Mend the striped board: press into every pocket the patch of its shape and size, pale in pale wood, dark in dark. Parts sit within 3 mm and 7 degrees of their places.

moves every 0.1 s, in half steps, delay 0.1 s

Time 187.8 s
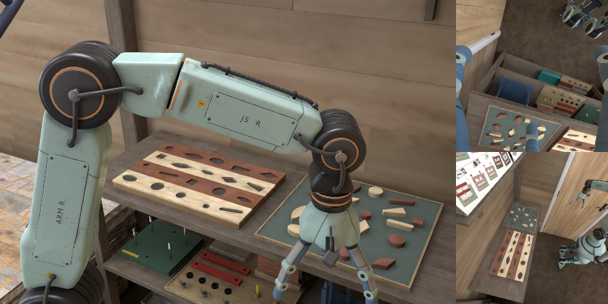C528 R534643403499600500423500564142t500418647i571541647m429541647e450557406

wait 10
B503499501
B511498503
B522496506
B534495508
B544493511
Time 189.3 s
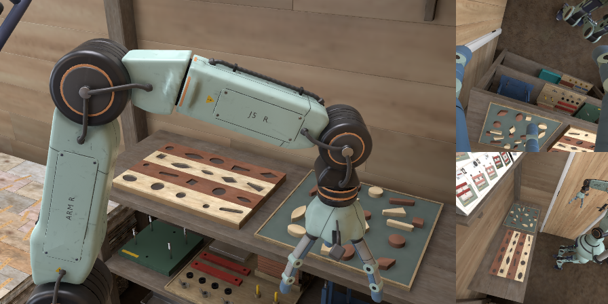C528 R540642410500600500422500563142t500418647i571541647m429541647e457557412

B551492513
B558490515
B563490516
B565490516
B565490516
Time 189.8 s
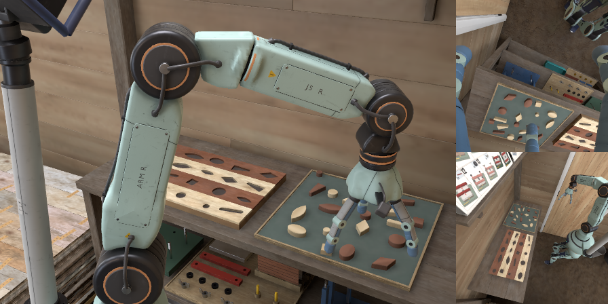C528 R564643438499600500419500558142t500418647i571541647m429541647e480557435

B563490516
B559490515
B554491514
B548492513
B539494510
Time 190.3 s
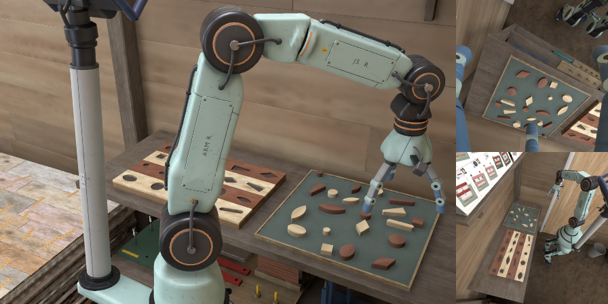C528 R586643466499600500416500554142t500418647i571541647m429541647e502557459

B529495507
B518497504
hold
hold
hold
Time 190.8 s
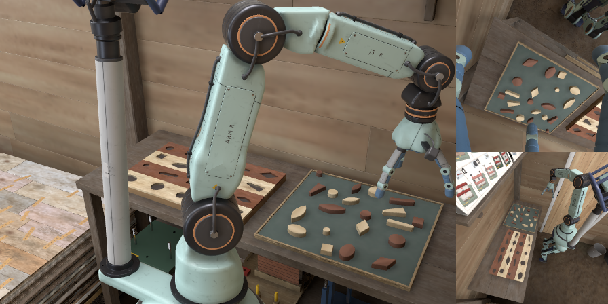C528 R591643474499600500415500552142t500418647i571541647m429541647e508557466

hold
hold
hold
hold
hold
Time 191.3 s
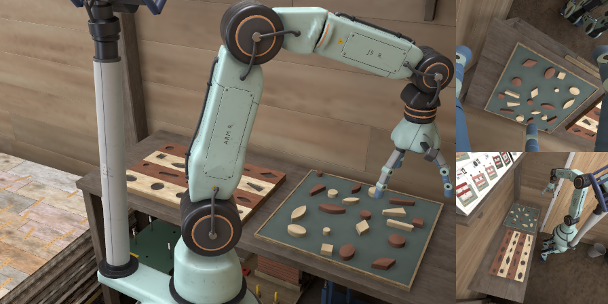C528 R591643474499600500415500552142t500418647i571541647m429541647e508557466

R501502502t500512500i490494500m510494500
R503506505
R504514509500502500500t500510499i491495499m509495499
R506522516500504500500t500507499i491495499m509495499
R508530525500506500500t500506500i490495500m510495500
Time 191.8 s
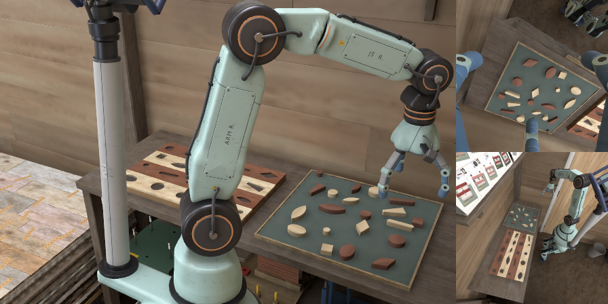C528 R592646476499600500416500554119t500432646i558533647m442533647e510557466

R511536530500506500500t500505500i490494500m510494500
R513538530500504500500t500506500i489494500m511494500
R513538530501504498500t500507500i490494500m510494500
R513538530502504499500t500508500i490494500m510494500
R511538530502504501500t500509500i490494500m510494500
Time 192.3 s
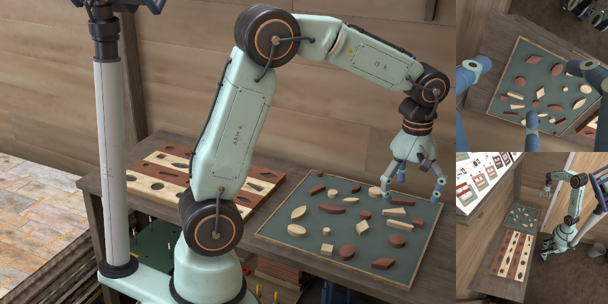C528 R595656484499600500418500557088t500443647i542525647m458525647e516560469

R513538530500506500500t500509500i490494500m510494500
R513538530t500509500i491495500m509495500
R511540530501504498500t500511500i496497500m504497500
R511538530501504498500t500512500i496498500m504498500
R511538530502506501500t500504500i499499500m501499500
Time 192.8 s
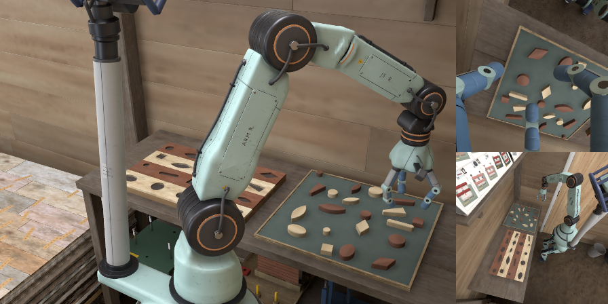C528 R598666492500600499421500561060t500459647i532518647m468518647e524563473

R513538530502506501500t500507498i487493496m513493496
R513540530501504498500t500505500i499500500m501500500
R511538530501504498500t500509498i491495497m509495497
R511536530500504500500t500501501i505503502m495503502
R513538530500504500500
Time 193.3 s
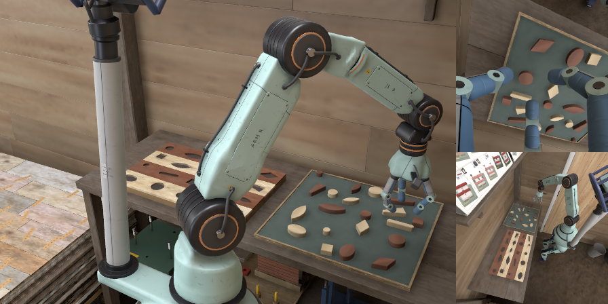C528 R601677500500600500423500564043t500468645i524514645m476514645e531568478

R512540532501506498500
R513540530502506499500
R511538530502504501500
R511538530500504500500
R513538530501504498500
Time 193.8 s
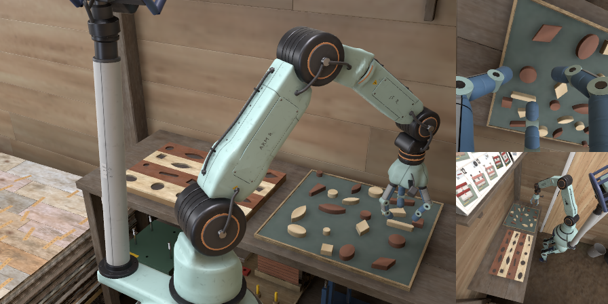C528 R604687509500600500427500568053t500465647i530517647m470517647e538575483

R511538530501504498500
R511538530500506500500
R511538530
R513538530502504499500
R511538528502504499500
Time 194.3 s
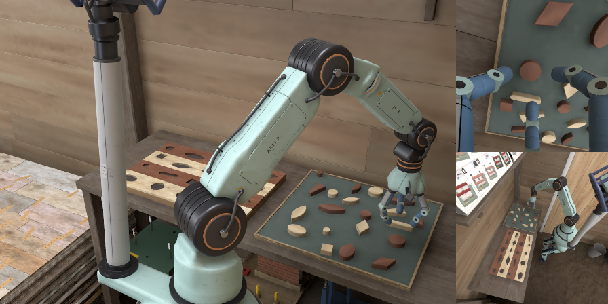C528 R608698517500600500429500571053t500465647i530517647m470517647e544583489

R508530523500504500500
R506520516500504500500
R504510509
hold
hold
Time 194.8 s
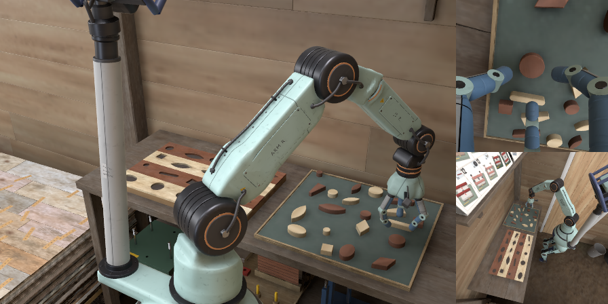C528 R609703521500600500431500573053t500465647i530517647m470517647e547587491

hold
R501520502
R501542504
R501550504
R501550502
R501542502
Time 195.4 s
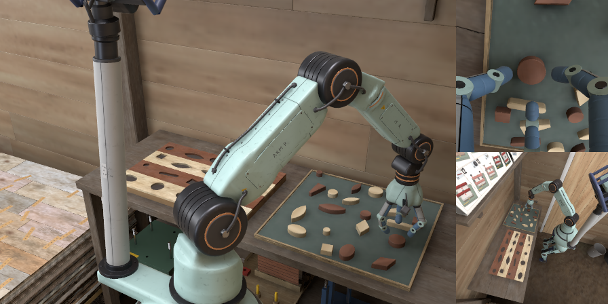C528 R609713522500600500431500573053t500465647i530517647m470517647e551592493

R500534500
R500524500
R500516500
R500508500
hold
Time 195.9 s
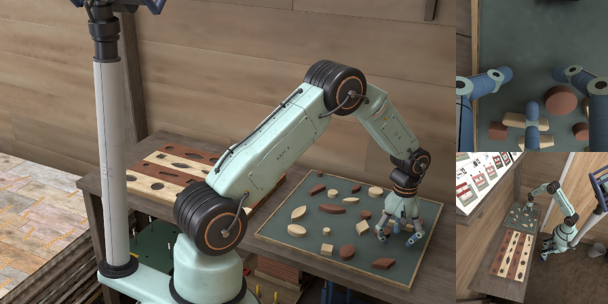C528 R609719522500600500431500573053t500465647i530517647m470517647e553595494

hold
R500480500
R499460502
R493454511
R484460521
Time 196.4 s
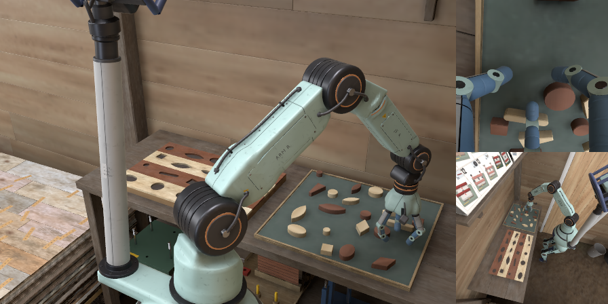C528 R609713522500600500431500573053t500465647i530517647m470517647e550592494

R477472533
R471486540499502502500
R474494536
R480498528
R490500514
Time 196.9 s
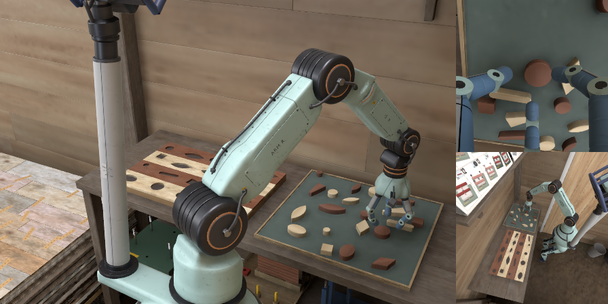C528 R603708531500600500432500573053t500465647i530517647m470517647e545589497

hold
R500500500
hold
R500504500
R500524500
R500542500
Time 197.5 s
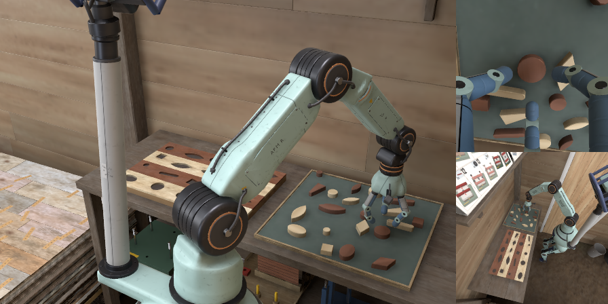C528 R602709532500600500432500573053t500465647i530517647m470517647e546590498

R500546500
R500536500
R500524500
R500516500
hold
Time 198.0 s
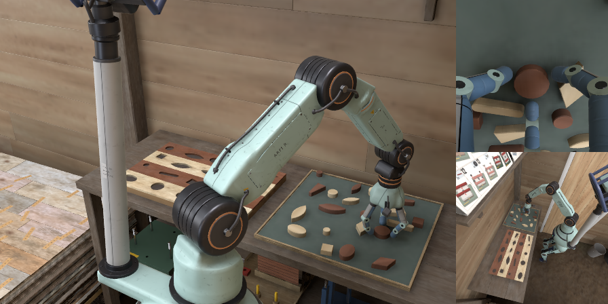C528 R602718532500600500432500573053t500465647i530517647m470517647e549595500

R500502500
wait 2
Rt500505500i495497500m505497500
hold
Rt500505500i495497500m505497500
Rt500505500i495497500m505497500
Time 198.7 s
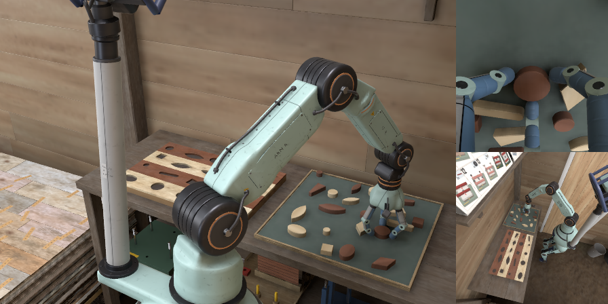C528 R602719532500600500432500573044t500470647i526515647m474515647e549595500

Rt500501500i499499500m502499500
Rt500503499i495497498m505497498
R500492500
R500476500
R491462504
R477456510
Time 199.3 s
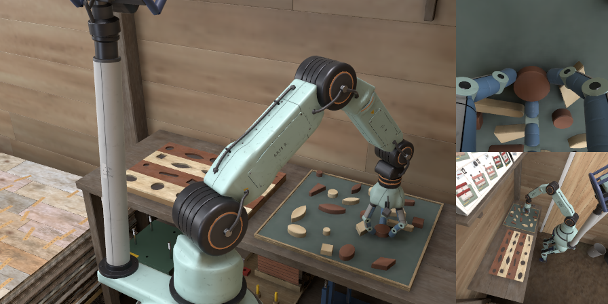C528 R602715532500600500432500573041t500471647i525514647m476514647e547592499

R457460522498502499500
R436472531
R419482540500502500500
R405492545
R400498548499502502500
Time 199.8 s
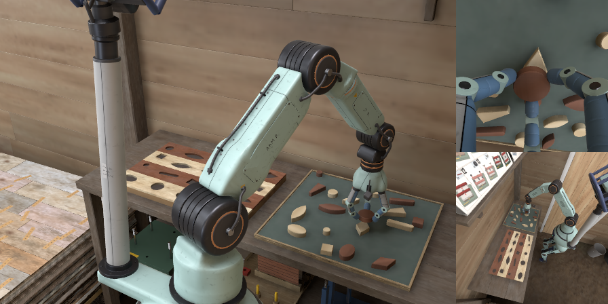C528 R586707540501600500433501574041t500471647i525514647m476514647e535583501

R398500549499504502500
R400500548
R400500548502502501500
R398500549502502501500
R398500547499502502500
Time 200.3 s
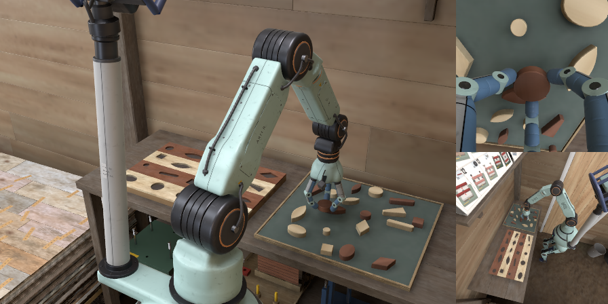C528 R558707553501600500435501576041t500471647i525514647m476514647e522579507

R402500548499502502500
R402500548501502502500
R398500549501504502500
R396500549
R398500547
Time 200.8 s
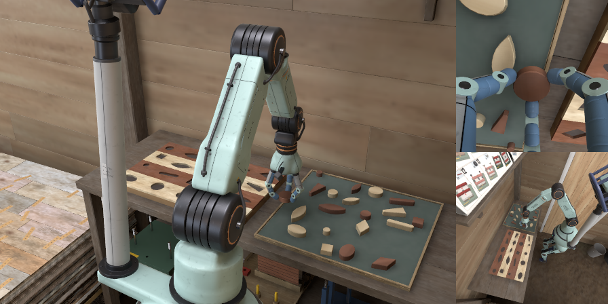C528 R531707566501600500437501578041t500471647i525514647m476514647e510579514

R400500548500502500500
R400500548
R398500549501502502500
R400500548501504502500
R400500548
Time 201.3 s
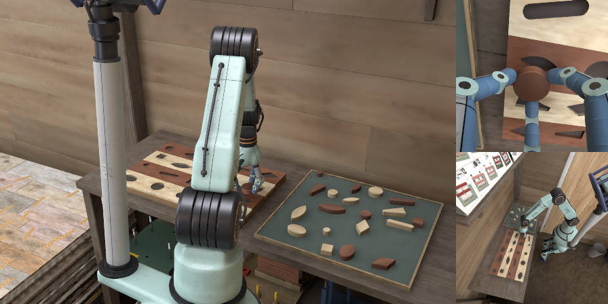C528 R504707579501600500439501579041t500471647i525514647m476514647e497582520

R411500540
R434500532501502502500
R462500519
R486500507
R498500501500500500500
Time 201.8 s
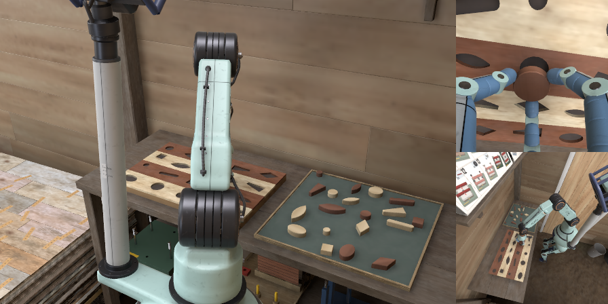C528 R486707588500600500440500580041t500471647i525514647m476514647e490585524

hold
R500500500
R501508498
R501520498
R500526500
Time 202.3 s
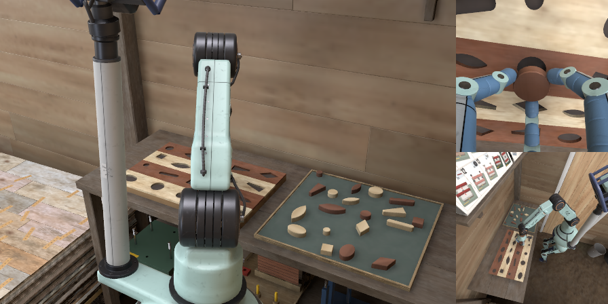C528 R486709587500600500440501580041t500471647i525514647m476514647e490586525

R500526500
R500522500
R500516500
R500510500
R500508500
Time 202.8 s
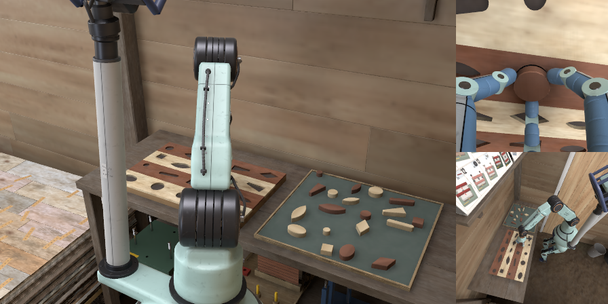C528 R486714587500600500440501580041t500471647i525514647m476514647e490589527

R500506500
R500504500
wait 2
Rt500502499i498499499m502499499
Rt500499500i500499500m500499500
Rt500498500i502501500m498501500
Rt500496500i504502500m496502500
hold
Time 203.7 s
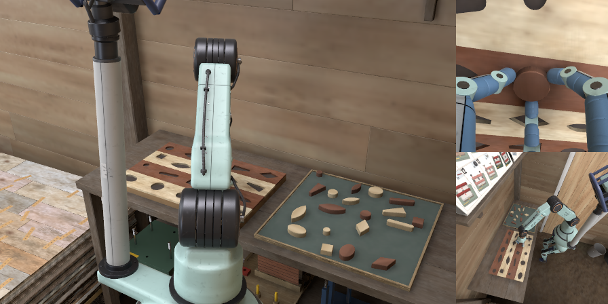C528 R486715587500600500440500580044t500469647i526514646m474514646e490589528

Rt500497500
Ri502502501
Rt500498501i502502501m498502501
R500496500
R500488500i503502501
R497484495t500501500i501500500
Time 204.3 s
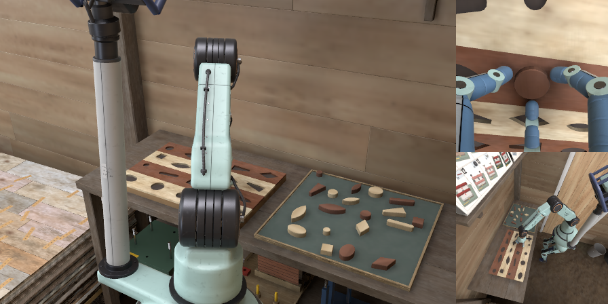C528 R486714587500600500440500580052t500465647i529517647m471517647e490589527

R495486486
R490490475
R485496463
R485502465
R491510481
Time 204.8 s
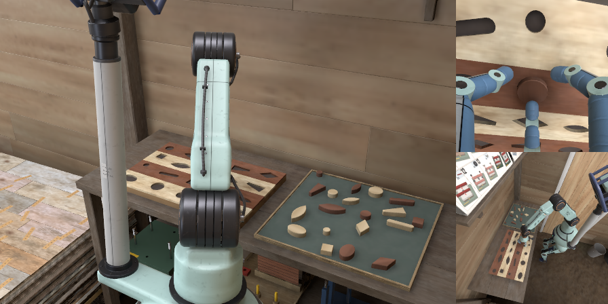C528 R483712580501600500440500580051t500466647i529517647m471517647e489584523

R497512495
R500508500
R501508498
hold
hold
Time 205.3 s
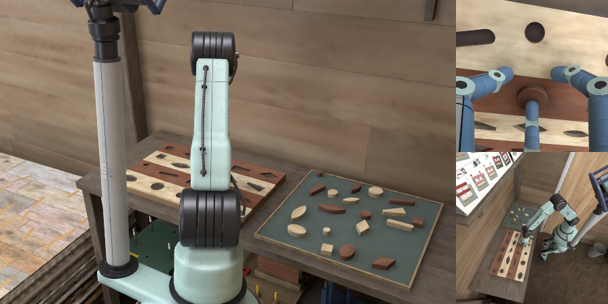C528 R483713580501600501440500580051t500466647i529517647m471517646e488584523

R504492499t500506500i495498500m504498501
R515478500
R537472502498502499500t500502499i499499499m501499499
R562476502500504500500t500505498i495497498m506496498
R584484504500506500500t500501500i499499500m501499500
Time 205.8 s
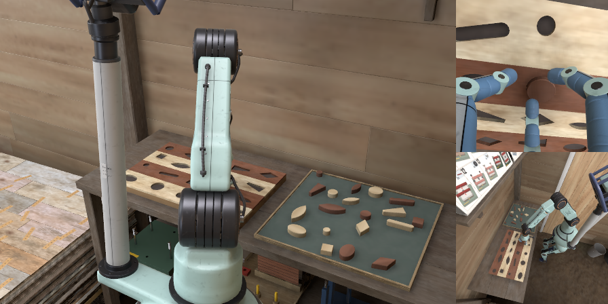C528 R490708580501600500441500581042t500472646i525514646m475515646e492582521

R598492503500506500500
R607496504500506500500
R607498504498506499500
R607500504498504499500
R605500503500506500500
